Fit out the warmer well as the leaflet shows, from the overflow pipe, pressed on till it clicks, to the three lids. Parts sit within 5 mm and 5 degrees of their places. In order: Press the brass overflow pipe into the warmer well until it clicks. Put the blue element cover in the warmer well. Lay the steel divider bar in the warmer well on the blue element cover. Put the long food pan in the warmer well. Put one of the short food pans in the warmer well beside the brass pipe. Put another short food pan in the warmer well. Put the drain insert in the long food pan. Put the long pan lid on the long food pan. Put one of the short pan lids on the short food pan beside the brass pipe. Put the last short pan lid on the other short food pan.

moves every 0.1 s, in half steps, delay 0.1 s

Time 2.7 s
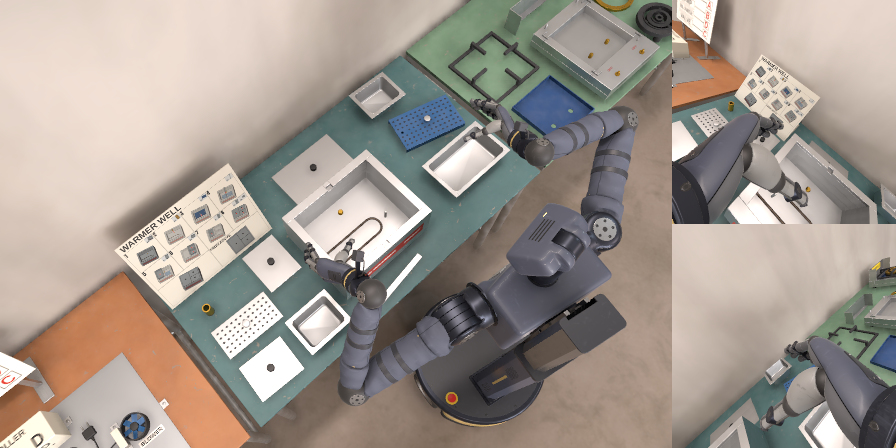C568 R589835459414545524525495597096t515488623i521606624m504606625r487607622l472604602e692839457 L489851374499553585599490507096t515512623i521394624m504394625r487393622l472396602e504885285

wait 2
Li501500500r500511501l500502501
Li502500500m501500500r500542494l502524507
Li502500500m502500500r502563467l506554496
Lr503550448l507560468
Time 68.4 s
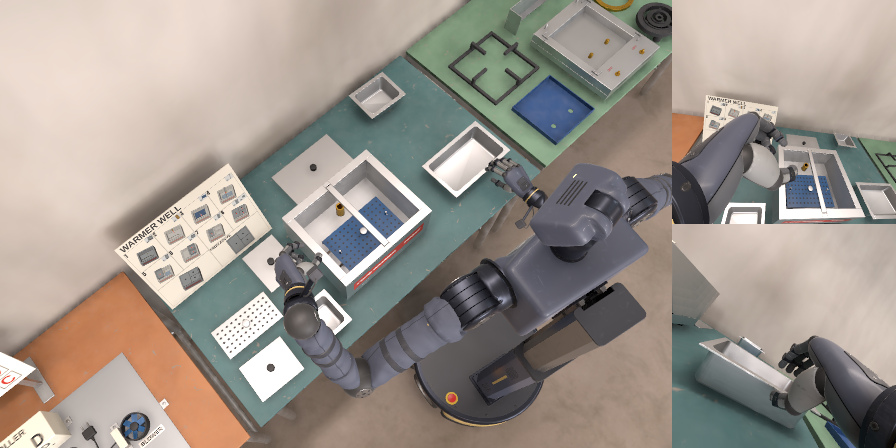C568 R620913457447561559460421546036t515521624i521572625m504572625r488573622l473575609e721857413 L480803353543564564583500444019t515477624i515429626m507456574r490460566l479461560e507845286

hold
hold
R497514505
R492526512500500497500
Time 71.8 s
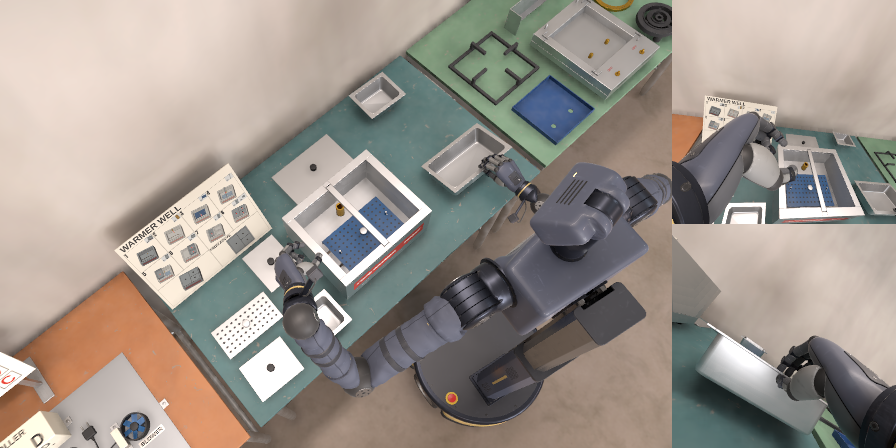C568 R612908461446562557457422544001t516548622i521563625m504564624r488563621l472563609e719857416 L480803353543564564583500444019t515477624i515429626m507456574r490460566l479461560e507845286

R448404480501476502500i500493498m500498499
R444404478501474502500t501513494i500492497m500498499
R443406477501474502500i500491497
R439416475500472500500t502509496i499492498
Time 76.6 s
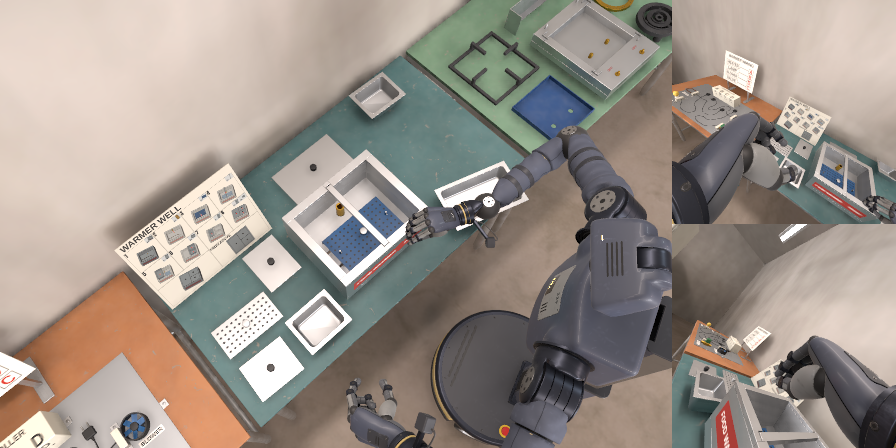C568 R546861381425562476441421481000t514544624i521554626m504551625r488551622l472553610e660845445 L512775275503564577600500496019t515477624i515429626m507456574r490460566l479461560e565812202

hold
hold
hold
hold
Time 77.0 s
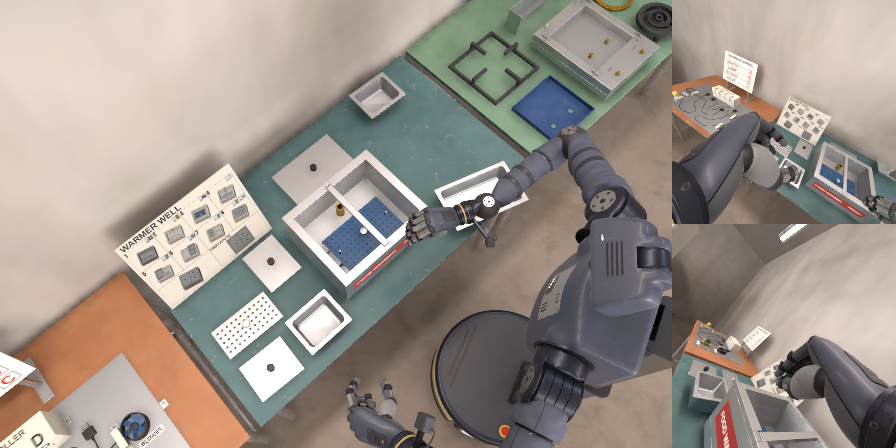C568 R546860380425562476441421481000t514544624i521554626m504551625r488551622l472553610e660845445 L513775274503564577600500496019t515477624i515429626m507456574r490460566l479461560e565812202

hold
hold
R515508506500506500500m500500499
R531518513500514500500t500496500i500503500m500505500r499506500l499505500
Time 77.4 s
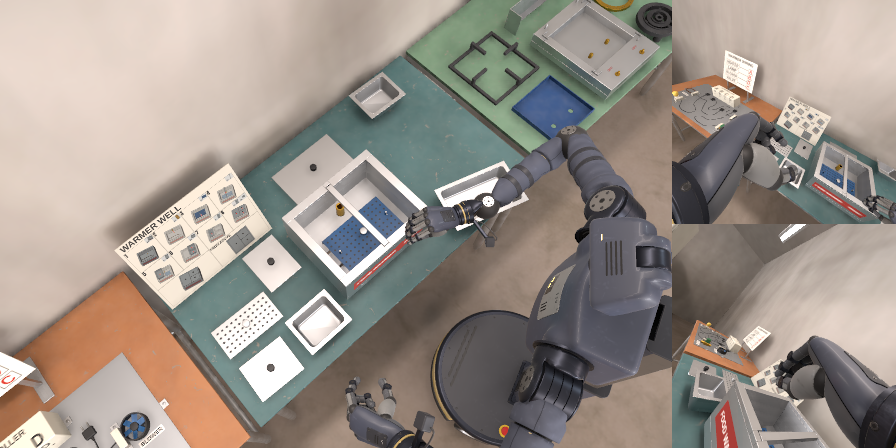C568 R546861381425562477441421481000t514544624i521554626m504551625r488551622l472553610e661845445 L513775275503564577600500496019t515477624i515429626m507456574r490460566l479461560e565812202

R549532522500524500500t500485501i500513501m500514501r500511500l498513501
R562540529500532500500t500477501i500516500m500517501r500522501l500517500
R572546532500536500500t501481500i500514499m500513499r500516500e569512480
R573546533501536502500i500507499m500509499l501508499e565506481
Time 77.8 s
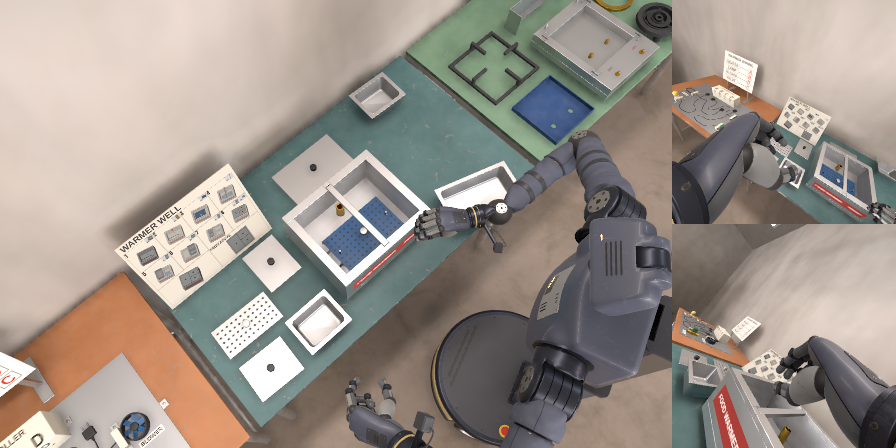C568 R557868387422562491438422493024t514528625i521567626m504566626r487567622l471567610e675848441 L513775275503564577600500496019t515477624i515429626m507456574r490460566l479461560e565812202

R570548533501536502500r500503499l501506499e558504479
R570548533500536500500t500499500e549504478
R570548533500538500500l500502500
R570548533500538500500
